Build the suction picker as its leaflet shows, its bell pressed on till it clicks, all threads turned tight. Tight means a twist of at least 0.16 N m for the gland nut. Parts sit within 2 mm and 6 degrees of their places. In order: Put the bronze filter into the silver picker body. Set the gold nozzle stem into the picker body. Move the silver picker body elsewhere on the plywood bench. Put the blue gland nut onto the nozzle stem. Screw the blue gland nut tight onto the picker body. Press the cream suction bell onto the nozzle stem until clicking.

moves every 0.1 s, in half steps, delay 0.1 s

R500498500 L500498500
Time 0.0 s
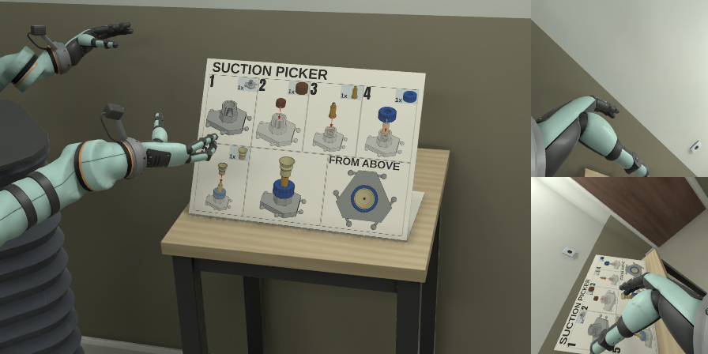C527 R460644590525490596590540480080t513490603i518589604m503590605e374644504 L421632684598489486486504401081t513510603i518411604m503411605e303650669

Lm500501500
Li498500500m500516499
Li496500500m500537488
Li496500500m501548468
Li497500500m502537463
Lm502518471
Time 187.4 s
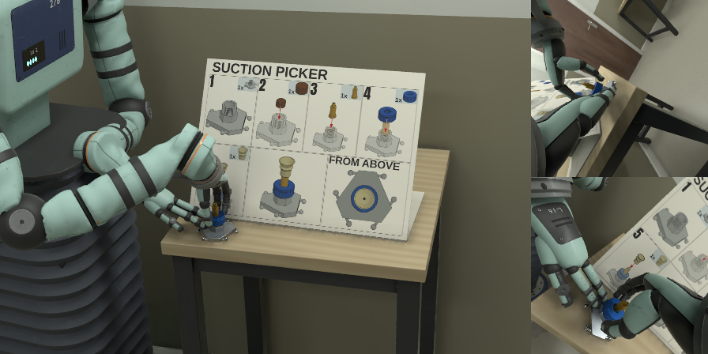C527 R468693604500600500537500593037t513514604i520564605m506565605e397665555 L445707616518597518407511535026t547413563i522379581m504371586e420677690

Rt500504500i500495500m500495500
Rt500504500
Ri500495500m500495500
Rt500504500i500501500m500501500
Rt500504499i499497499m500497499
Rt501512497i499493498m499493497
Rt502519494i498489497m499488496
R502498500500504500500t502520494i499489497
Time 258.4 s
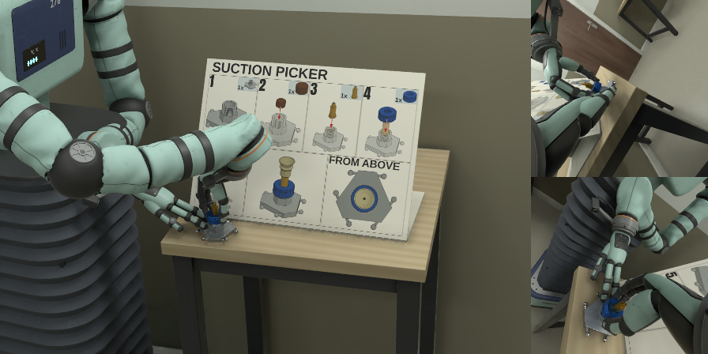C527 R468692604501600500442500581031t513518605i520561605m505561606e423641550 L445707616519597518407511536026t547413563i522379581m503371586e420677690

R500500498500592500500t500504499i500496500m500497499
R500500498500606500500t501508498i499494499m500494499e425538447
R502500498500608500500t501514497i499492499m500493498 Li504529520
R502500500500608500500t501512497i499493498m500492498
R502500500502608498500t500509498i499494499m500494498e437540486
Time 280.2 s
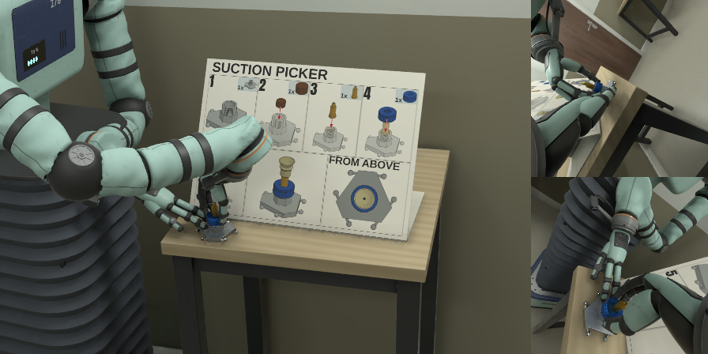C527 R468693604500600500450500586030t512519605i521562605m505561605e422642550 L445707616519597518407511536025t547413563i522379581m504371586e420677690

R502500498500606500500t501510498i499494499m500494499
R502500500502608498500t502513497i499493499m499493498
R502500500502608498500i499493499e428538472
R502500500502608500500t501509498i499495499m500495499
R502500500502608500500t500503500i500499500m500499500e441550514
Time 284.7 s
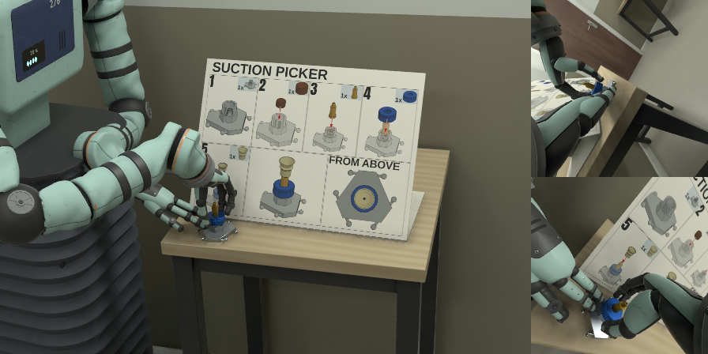C527 R468693604501600500555500584038t512514604i521565605m506565605e400652537 L445707616518597518407511535026t547413563i523379581m504371586e420677690

R504500500500418502500
R504500500500416500500e553476525
R504498500500416500500 Li504529520
R502496500500424502500
R502496500500456502500
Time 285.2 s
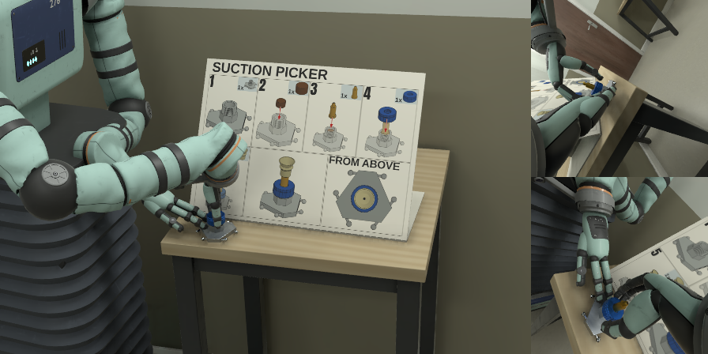C527 R468693603501600500481500598039t512514604i520565605m506565605e413645542 L445707616518597518407511535025t547413563i523379581m504371586e420677690

R502498500500486500500
hold
hold
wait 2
Lm504514513
hold
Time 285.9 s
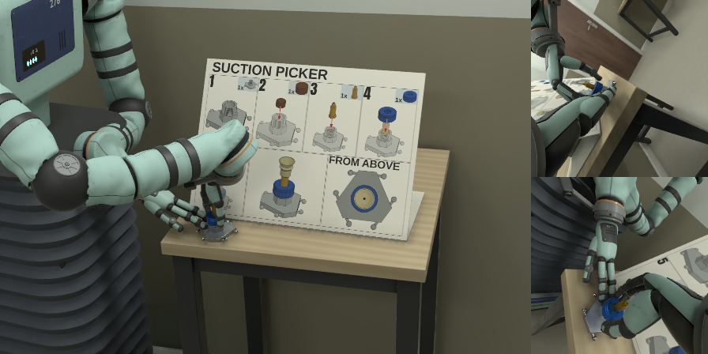C527 R468693604500600500469500595039t512514604i520565605m506565605e417643545 L445707616518597518407511535025t547413563i522379581m504371586e420677690

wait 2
R502500500t501501500m500499500
R502502500t501506499i500497499m500497499
Rt500502500i500498500m500498500
Rt500505500i500493500m500495500
Ri500493500
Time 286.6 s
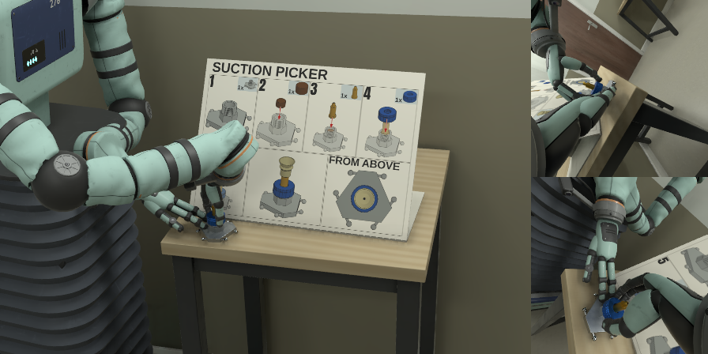C527 R468693604500600500469500595033t513517604i520563605m506563605e417643545 L445707616518597518407511535026t547413563i522379581m504371586e420677690

Rt500504500i500495500m500495500
Rt500501500i500501500m500501500
Rt500507499i500496499m500496499
Rt501515496i499492498m500492497
R502500498500504502500t501518495i499489497m499490496
R502500500500522502500t501513496i499492498m499492497 Lm504515513
R502498500500544500500t501513497i499491499m500492498
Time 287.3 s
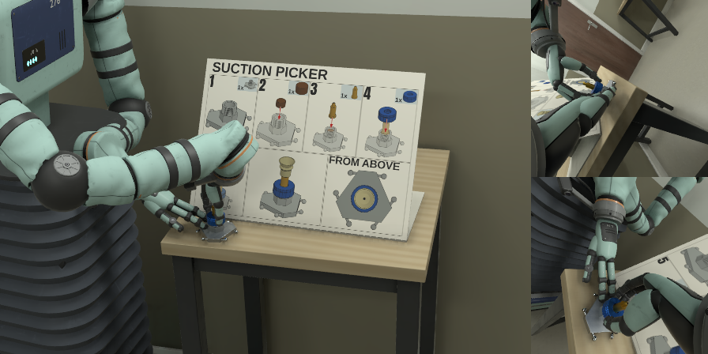C527 R468694604500600500470500595027t513521604i520560605m505560605e417643545 L445707616518597518407511535026t547413563i523379581m504371586e420677690

R502498498500552500500
R502498498500554500500t502515496i498491498m500492498
R502500500500554500500t502516496i498490497m500491497
R502500500502550498500t502518495i498489497m499490497
R502498498502530498500t502519494
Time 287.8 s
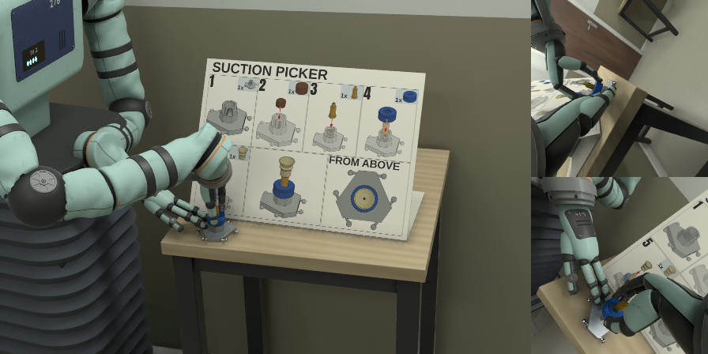C527 R468694604500600500517500599026t513520604i520559605m505560605e408646538 L445707616518597518407511535026t547413563i523379581m504371586e420677690

R502498498500510500500
Rt502520494i498488497m500490496
Lm503515513
hold
hold
Rt501510498i499494499m500495499
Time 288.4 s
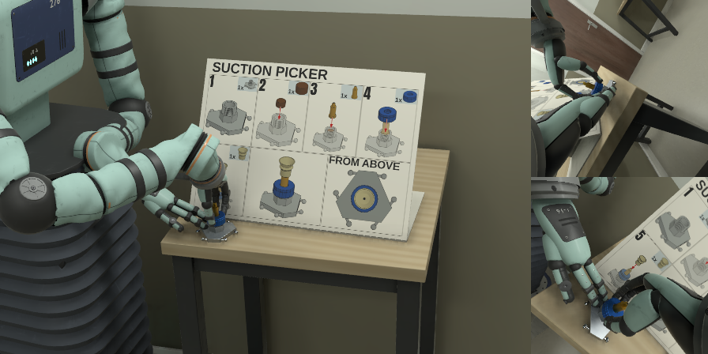C527 R468693604501600500531499595026t513520604i520559605m505559605e406647537 L445707616518597518407511535026t547413563i523379581m504371585e420677690

Rt499500500i501500500m500500501
Rt500499500i500501500m500501500
Rt500499500i500502500m500501500
Rt500498500i499502500m500502499
Rt500497500i499502500m500503500
Rt500495500i499504500m500505500
Rm500503500
Ri500502500
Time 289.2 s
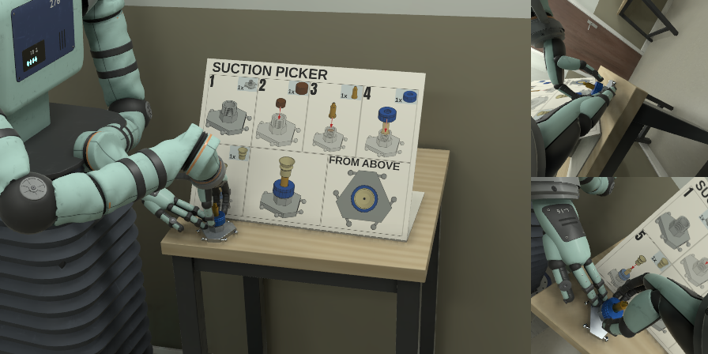C527 R468693603501600500531499595034t513516604i520563606m505564605e406647537 L445707616518597518407511535025t547413563i523379581m504371586e420677690

Rt500499500
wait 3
Lm503514514
hold
hold
Lm503517515
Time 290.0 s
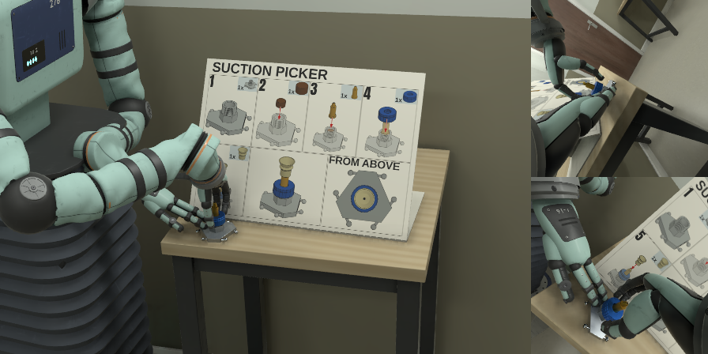C527 R468693603501600500530499595039t513513604i520565606m505565605e406647537 L445707616518597518407511535026t547413563i522379581m504371586e420677690

Lm503518516
Lm503518515
Rt500502500i500498500m500499500 Lm503517514
Rt501507499i500496499m500497499
Rt500504500i500495500m500496500 Lm504514512
Rt500504500i500494500m500491500
Rt500503500i500501500m500496500
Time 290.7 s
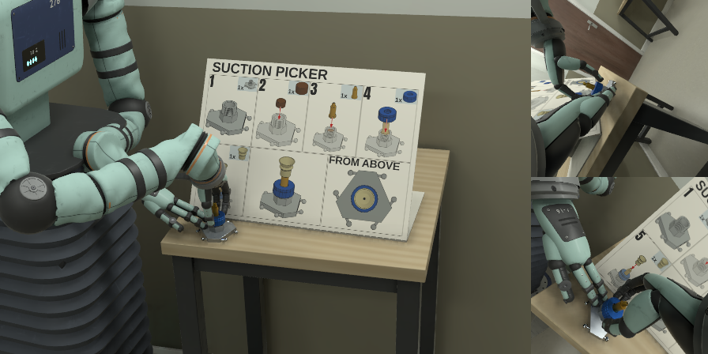C527 R468693603501600500530499595032t513518604i520562605m505563605e406647537 L445707616519597518407511535025t547413563i522379581m503371586e420677690

Ri500501500m501500500
Rt500502500i500496499m500498499
R502500500t500510498i499491499m500493498
Rt501517495i499487497m500489496
Rt501518495i499489498
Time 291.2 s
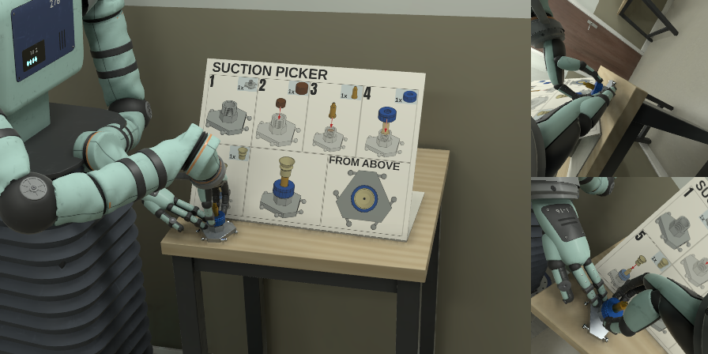C527 R468693604501600500530499595027t513519604i520560605m505559605e406647537 L445707616518597518407511535026t547413563i523379581m504371586e420677690

R502500498500510500500t501513497i499492498m500493498
R502500498500532500500t501513497e480514499
R502500498500548500500t502514496
R502500498500554500500t502517495i498491498m499491497
R502500500500554500500t502514496i499492498m500492497
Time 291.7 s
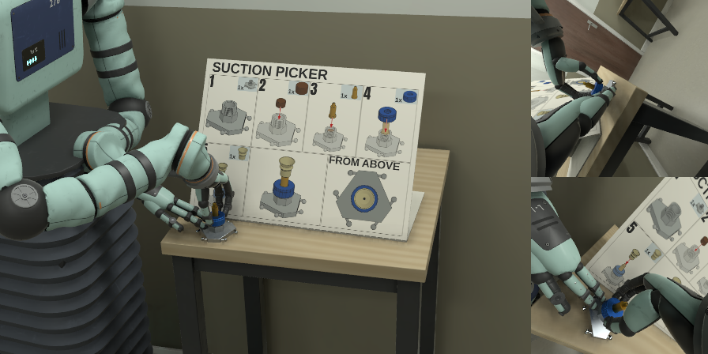C527 R468693604501600500555500584026t513520604i521560605m505559605e402650537 L445707616518597518407511535026t547413563i523379581m504371585e420677690

R502500500500554500500t501513497m500493498
R504500500500544500500
R504498500500522500500t501515496i498491498m500492498
Rt502514497i498493499m500493498 Lm503514513
hold
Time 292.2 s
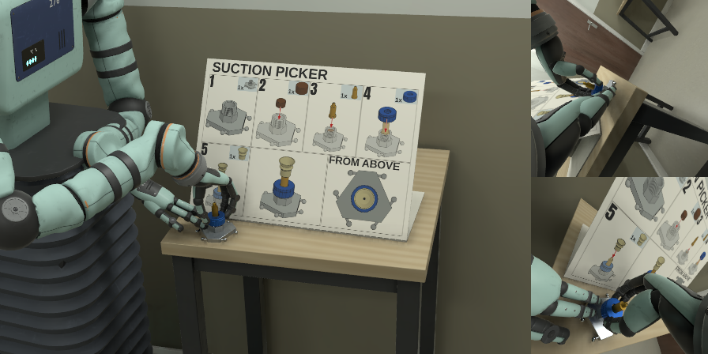C527 R468693604501600500581500559026t513519604i521559605m506558605e397655539 L445707616518597518407511535026t547413563i523379581m504371585e420677690

Rt502516496i499492498
Rt502518495m499492497
hold
Rt502515496m499493498
hold
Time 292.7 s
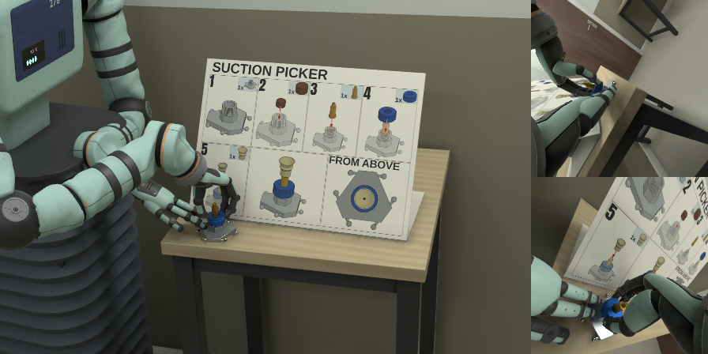C527 R468693604501600500581500559026t513519604i521559605m505558605e397655539 L445707616518597518407511535026t547413563i523379581m504371585e420677690

Rt501514496i498493498m500494498
Rt501508498i499496499m500497499
Rt500501500i500499500m500499500
Rt500499500i500501500m500501500
Rt500499500i500502500m500502500
Rt500499500i500502500m500503500 Lm503515513
Rt500498500i500503500m500503500
Rt500496500i500504500m500504500
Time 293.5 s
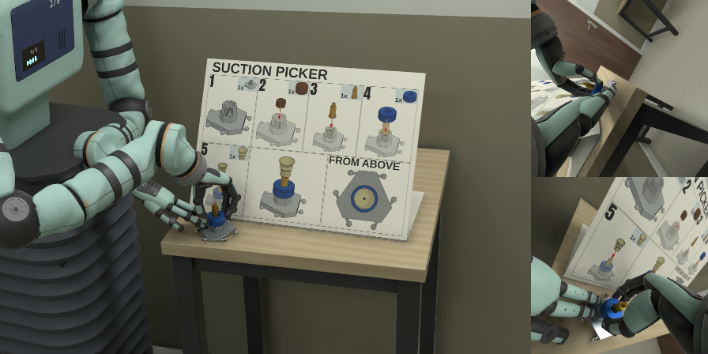C527 R468693603501600500581499559031t513517604i521561605m505561605e397655539 L445707616518597518407511535026t547413563i522379581m504371585e420677690

Ri500503500
Rt500498500
Rm500502500
Ri499500500
Rt499500500
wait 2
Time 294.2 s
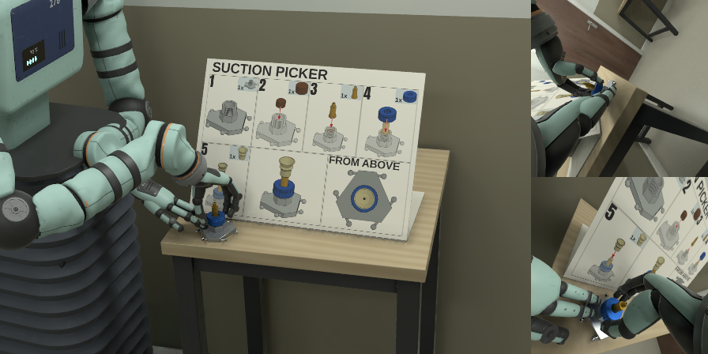C527 R468693604501600500581499559039t513514604i520565605m505565605e397655539 L445707616518597518407511535025t547413563i522379581m504371586e420677690

hold
R500500500500466502500e515482487 Lm503514513
R500502500500430502500
R504500498500420500500
R504498498502418500500e544466501
R504498498502418502500
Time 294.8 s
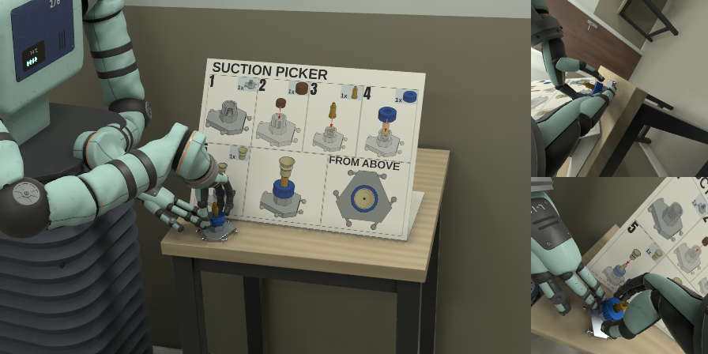C527 R468694603501600499543500590039t512514604i520565605m505565605e403649536 L445707616518597518407511535026t547413563i522379581m503371586e420677690

R504498500500418502500
R504498502500418500500
R502498500500424502500
R502498500500454502500
R502498500500484500500
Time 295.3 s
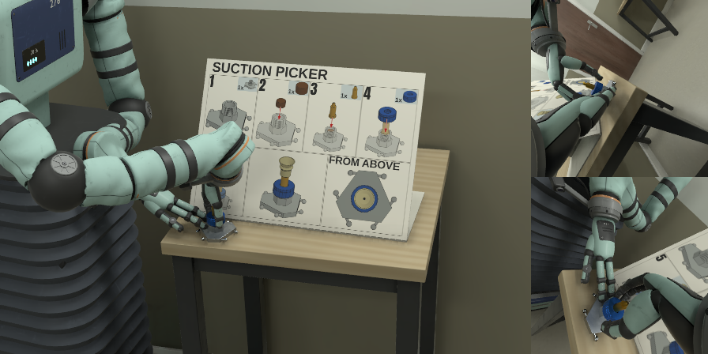C527 R468693603500600500471500596039t512514604i520565605m505565605e417642543 L445707616518597518407511535026t547413563i522379581m504371586e420677690

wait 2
R502500500
Rt500502500i500499500m501498500
Rt501505500i500498500
Rt500502500
Rt500504500i500495500m500495500
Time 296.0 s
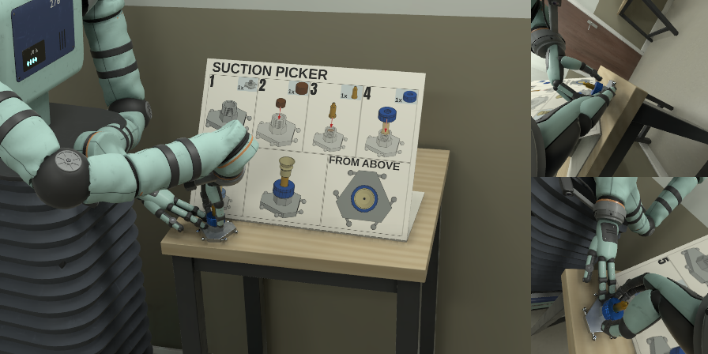C527 R468693604501600500468500595036t513515604i520564605m506564605e418641544 L445707616518597518407511535026t547413563i522379581m503371586e420677690

Rt500504500i500495500m500495500
Ri500495500m500495500
Rt500504500i500501500m499500500 Lm504515513
Rt500504499i500497499m500497499
Rt501512497i499493498m499493497
Rt502519494i499488497m500489496
R502500500500504502500t502520494m500489496
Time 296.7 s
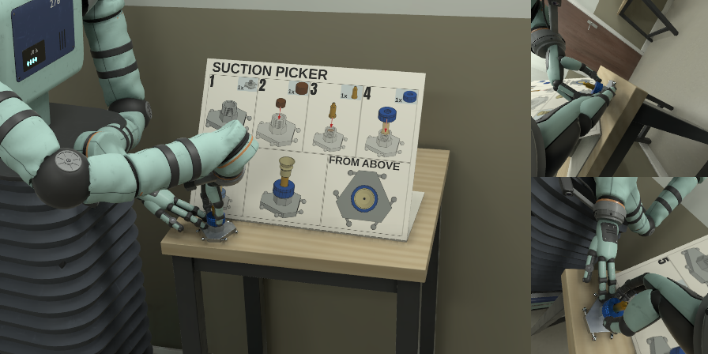C527 R468693604501600500468500595027t513520604i520560605m505560605e418641544 L445707616518597518407511535025t547413563i522379581m504371586e420677690

R502498500500524502500i499489497m500488496
R502498500500544500500
R502500498500552500500
R502498498502554500500i498490498m499489497 Lm504514513
R504498498502554500500
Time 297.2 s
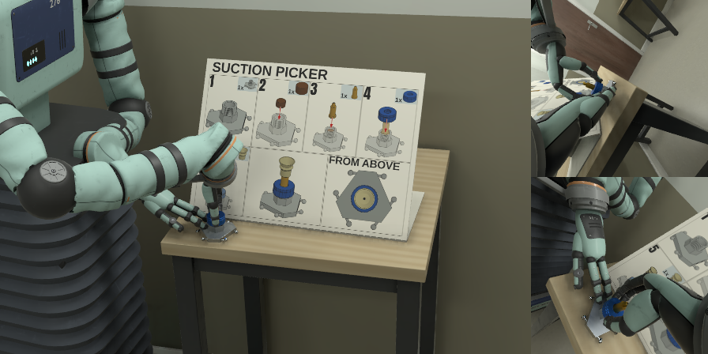C527 R468694604500600500501500600026t513520604i520559605m506560605e413643540 L445707616518597518407511535026t547413563i522379581m504371586e420677690

R504498500500550500500e467516484
R502498500500530498500
hold
R504500500500502500500
hold
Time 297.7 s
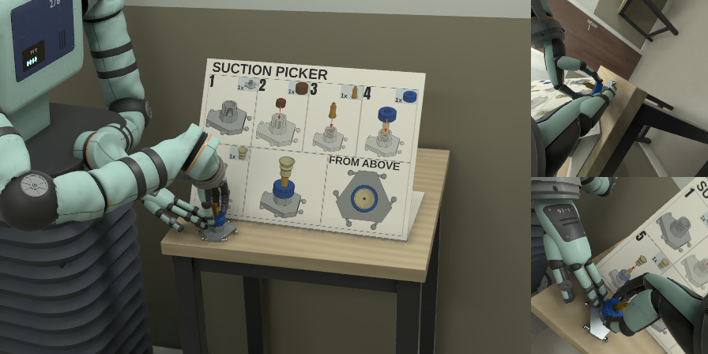C527 R468693604501600500530500595026t514520604i520559605m505560605e406646536 L445707616518597518407511535026t547413563i522379581m504371585e420677690

hold
Lm504515513
Rt500510498i499494499m500495499
Rt499500500i500499500m500499500
Rt500499500i500501500m500501500
Rt500499500i500502500m500502500
Rt500499500i500502500m500502500
Rt500498500i500503500m500503500
Rt499495500i500504500m500504500
hold
Rt499497500
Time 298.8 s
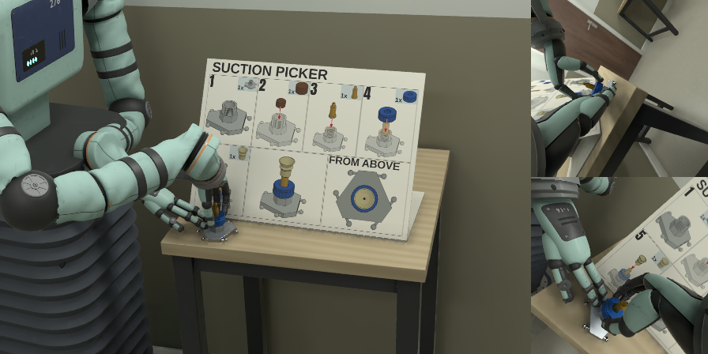C527 R468694604501600500530500595034t514516604i520563606m505564606e407646536 L445707616518597518407511535026t547413563i522379581m504371586e420677690

hold
hold
hold
hold
Lm504515513
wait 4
Rt500503500i500498500m500498499
Rt500508499i500496499m500496498
Rt500505500i500495500m500494500
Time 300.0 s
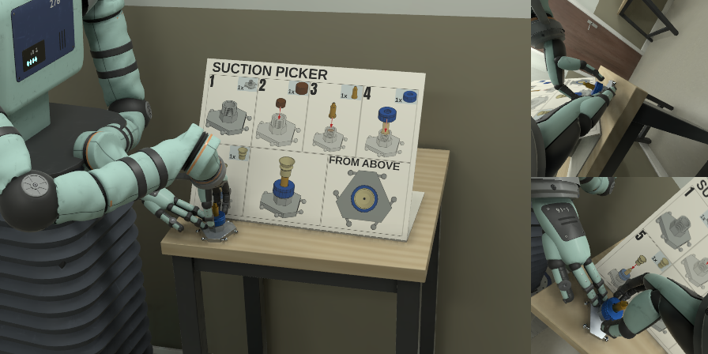C527 R468694604501600500530500595037t513515604i520565606m505565605e407646536 L445707616518597518407511535025t547413563i522379581m504371586e420677690

Rt500504500i500495500m500490500 Lm504514513
Rt500498500i500496500m500496500
Rt500502500i500499500m500499500
Rt501511498i499496499m500497498
Rt501520495i499492498m500493497
R502498498500512502500t501522494i499490498m499491497
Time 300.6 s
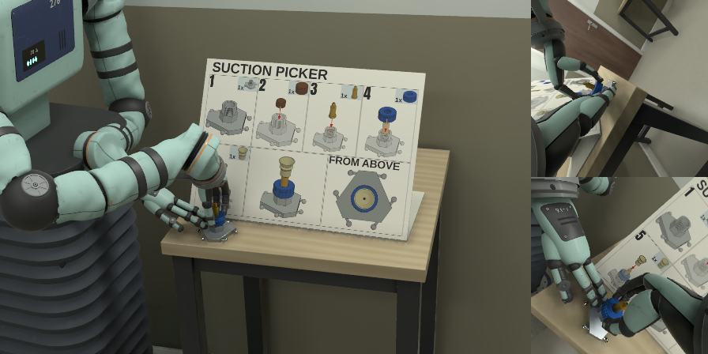C527 R468693604501600500530500595029t513518604i520560605m506560605e407646536 L445707616518597518407511535026t547413563i522379581m504371585e420677690

R502498498500534502500t501518495i499491498
R502500500500550500500t501514497i499492499m500492498
R502500500500554498500i498492498
R502498500500554500500t502515496
R502498500500554500500t502517495i498491497m500492497
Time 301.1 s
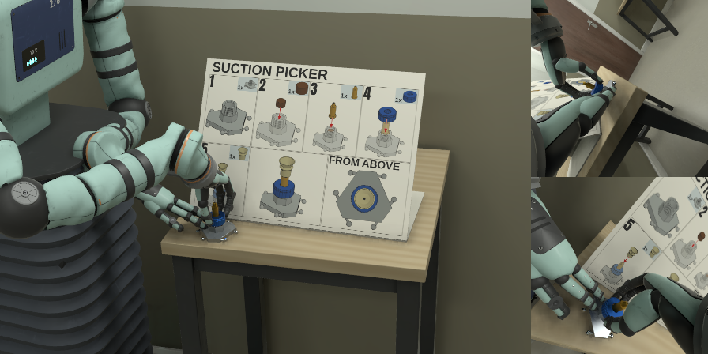C527 R468694603501600500560500580027t512520604i521560605m505559605e402649535 L445707616518597518407511535026t547413563i522379581m504371585e420677690

R502498500500542500500t503518495
Rt503519495i499490498m499491497
R504498500500504500500t503519494
Rt503520494i498490498
Rt503521494m500491497 Lm504515514
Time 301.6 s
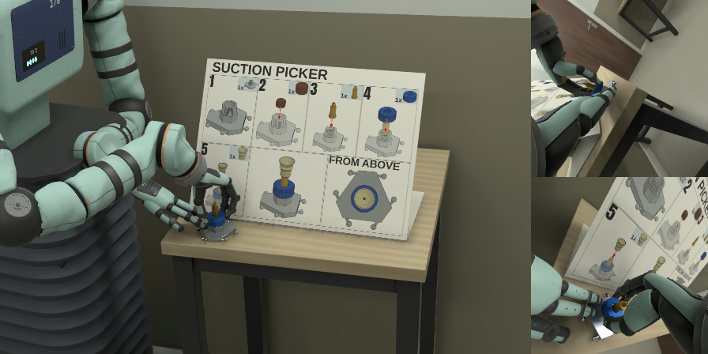C527 R468693603500600500581500559026t513520604i521559605m505559605e398653537 L445707616518597518407511535026t547413563i522379581m504371585e420677690

Ri498489497
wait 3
Rt501512497i499494499m500495499
Rt500501500i500499500m500499500 Lm503515513
Rt500499500i500501500m500501500 Li505530520
Rt500499500i500502500m500502500
Rt500499500i500502500m500502500
Rt500498500i500503500m500503500
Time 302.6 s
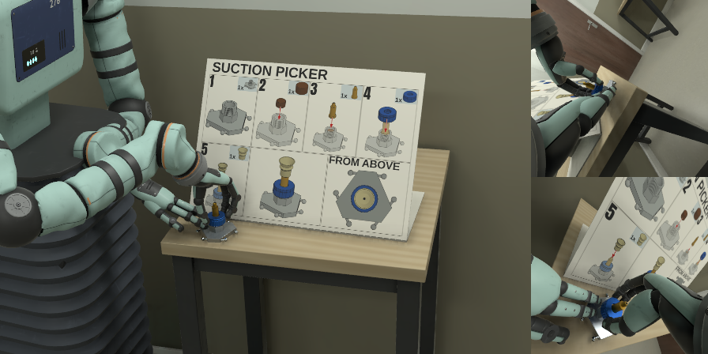C527 R468693603500600500581500559030t513518605i521561605m505560605e399653537 L445707616518597518407511535025t547413563i523379581m504371586e420677690

Rt500495500i499504500m500504500
hold
Rt500497500m501502500
Li505529520
hold
hold
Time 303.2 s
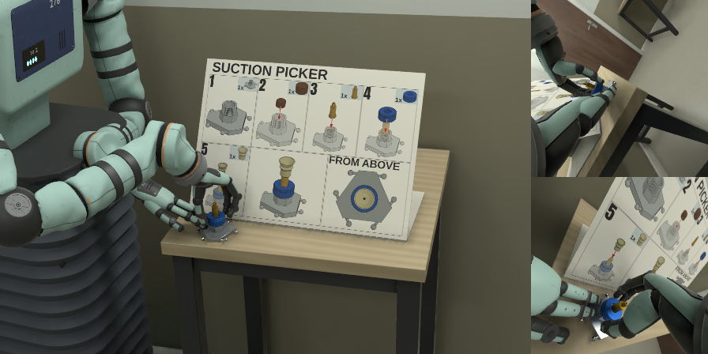C527 R468693603500600500581500559039t513513605i520565605m505564605e399653537 L445707616518597518407511535025t547413563i523379581m504371586e420677690

Rm500501500
hold
hold
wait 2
R502500500 Lm504514512
Re485526519
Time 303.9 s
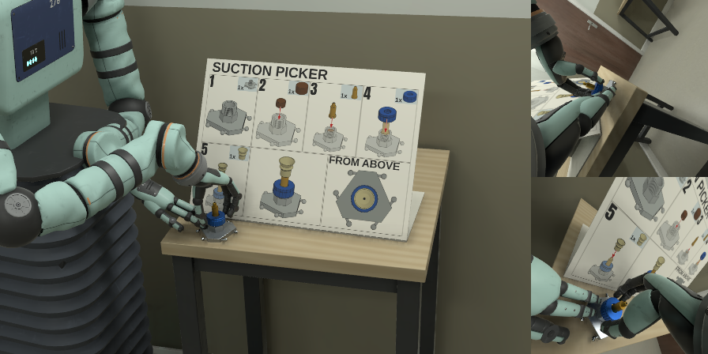C527 R468693603500600500581500559039t513513605i520565605m506565605e399653537 L445707616518597518407511535025t547413563i523379581m504371586e420677690

Re467554546
R502500500e458564566
Re459562580
Re463556590
Re466550598
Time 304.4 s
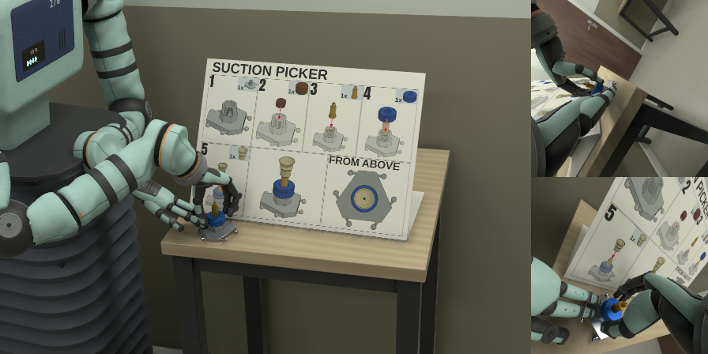C527 R468693604500600501580499560039t513513605i520565605m506565605e391666551 L445707616518597518407511535025t547413563i523379581m504371586e420677690

Re475534587
Lm503514513
R502500498
hold
hold
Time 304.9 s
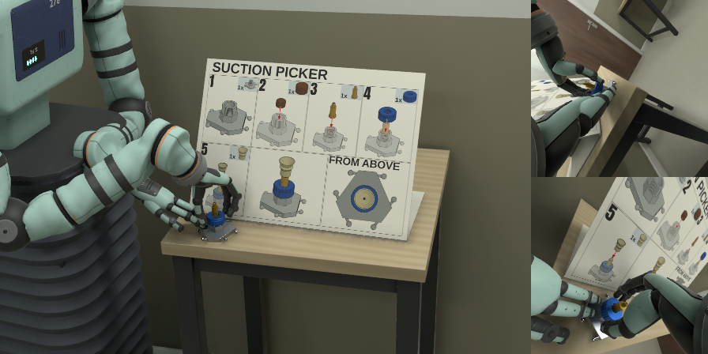C527 R468693604500600500580500559039t513513605i520565605m506565605e386673567 L445707616518597518407511535026t547413563i523379581m504371586e420677690

hold
R504500502500460500500e529478450
R502500500500418500500 Li504529520
R504500494500406502500
R504498496502406502500e570456472
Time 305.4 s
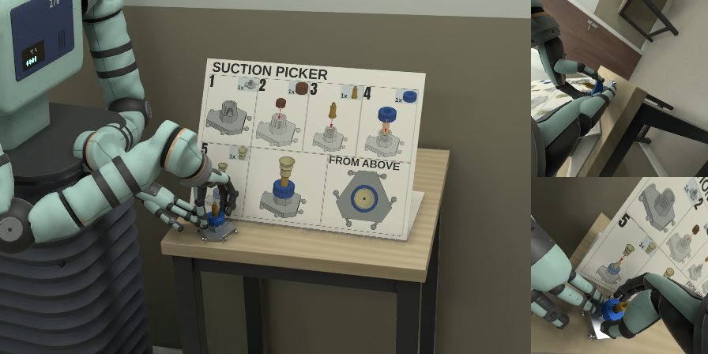C527 R468694604501600499559500581039t513513605i520565605m506565605e391669558 L445707616518597518407511535026t547413563i523379581m504371586e420677690

R502496500502406502500 Lm504514513
R504496500502412502500
R504498498502446502500
R504498500502482500500
R502498500500496500500
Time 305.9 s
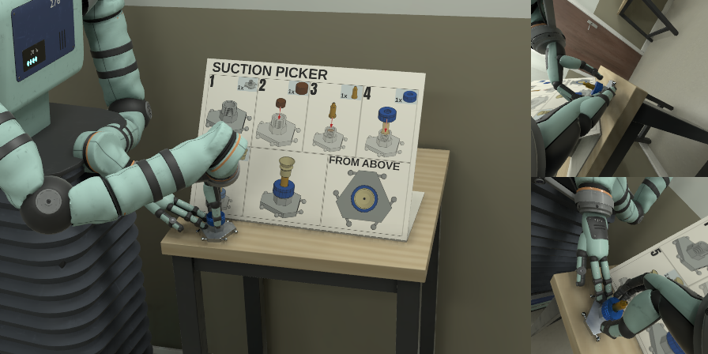C527 R468693603500600500486500599039t513513605i520565605m506565605e408658554 L445707616518597518407511535026t547413563i522379581m503371586e420677690

Rt500503500i500497500m500497500
Rt500509500i500491500m500491500
Rt500503500i500499500m500499500 Li505529520
Rt500509498i499496499m500496499
Rt501515496i499494498m500494497
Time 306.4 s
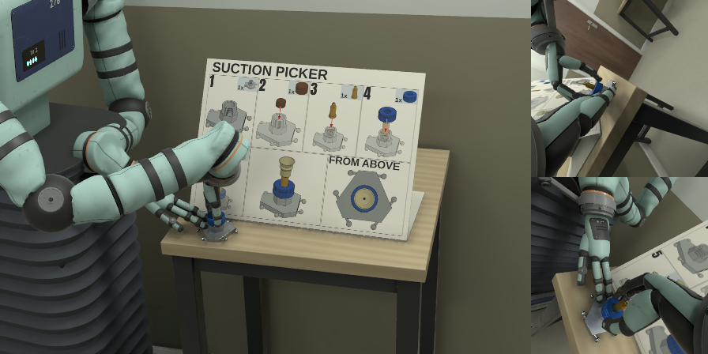C527 R468693604500600500484500599030t513518605i520561606m506561606e409657554 L445707616518597518407511535026t547413563i522379581m504371586e420677690

Rt502520494i499490498m499490497
hold
Rt502519495i499489498m499489497
hold
R502502500500504500500
R502504500500510500500t501513496i499493498m501494498
R502504498500518500500t501514496i499492498m501493498e484514503
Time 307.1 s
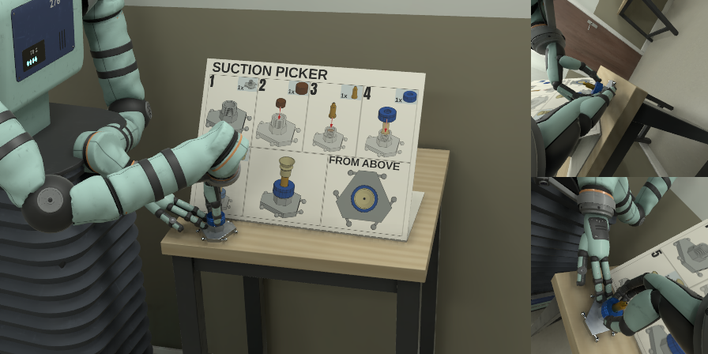C527 R468693604500600500486500599026t513521604i520560605m505560605e409657554 L445707616518597518407511535026t547413563i522379581m504371586e420677690

R502506498500524500500t501517495i499491498 Lm504515512
R502504500500522500500t502519495i498490498m500491498
R502504498500518502500t502520494m499490497
R502504498500510502500t503520494 Lm504516513
R502504500500504500500
